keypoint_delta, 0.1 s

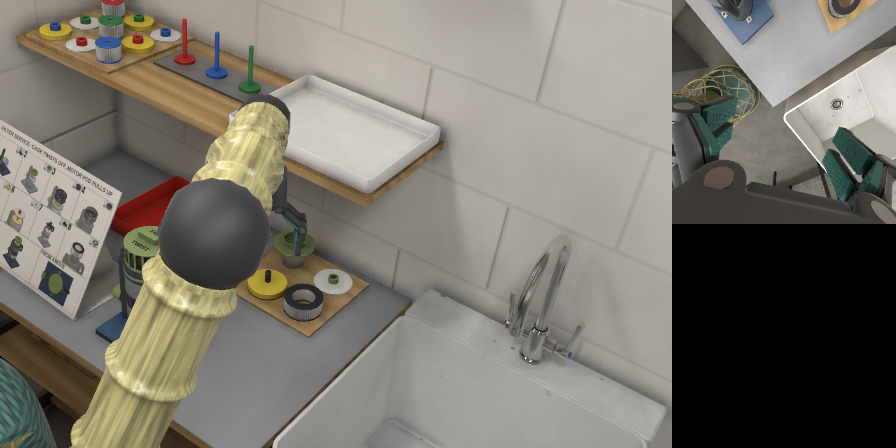R -45 870 1125, 3 99 -14, 100 -3 5, 112. Base. Camera 1261, 6 58 81, 100 -10 0

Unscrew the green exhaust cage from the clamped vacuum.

R454492507492499510502502505 B500500500
